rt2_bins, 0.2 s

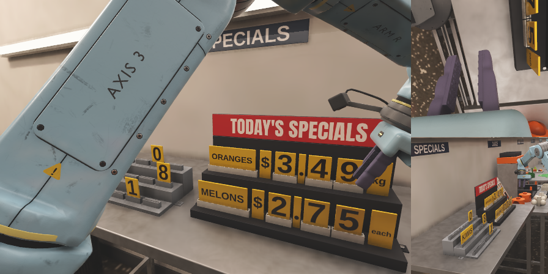R 454 -302 209, 0 45 -89, 100 0 0, 22. Base. Camera 30 -233 357, 87 44 -22, 44 -90 -3

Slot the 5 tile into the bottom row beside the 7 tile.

1 128 128 128 128 128 128 177 128 128 128
